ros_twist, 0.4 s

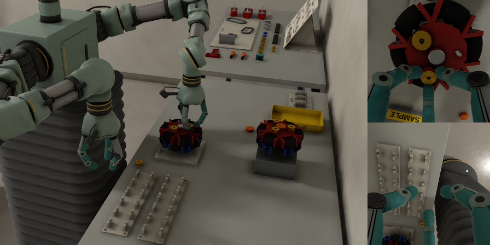R 342 -298 1019, 0 0 -100, -95 30 0, 39, tips 0 -27 147, 24 13 147, -24 14 146. L 450 100 938, 0 0 -100, -82 58 0, 23, tips 0 19 145, 17 -10 145, -17 -11 146. Base. Camera 804 -1087 1651, -26 83 -50, 95 32 2

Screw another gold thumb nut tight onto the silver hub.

right_twist: {linear: {x: 0.000, y: 0.000, z: 0.000}, angular: {x: 0.00, y: 0.00, z: 0.00}}
right_gripper: {position: 0.038}
right_thumb: {thumb_x: 0.000, thumb_y: 0.000, thumb_z: 0.000}
right_index: {index_x: 0.000, index_y: 0.000, index_z: 0.000}
right_middle: {middle_x: 0.000, middle_y: 0.000, middle_z: 0.000}
left_twist: {linear: {x: 0.001, y: 0.001, z: 0.002}, angular: {x: 0.01, y: 0.00, z: 2.10}}
left_gripper: {position: 0.026}
left_thumb: {thumb_x: 0.000, thumb_y: 0.003, thumb_z: 0.001}
left_index: {index_x: 0.002, index_y: -0.001, index_z: 0.001}
left_middle: {middle_x: -0.005, middle_y: -0.005, middle_z: 0.002}
cmd_vel: {linear: {x: 0.000, y: 0.000}, angular: {z: 0.000}}
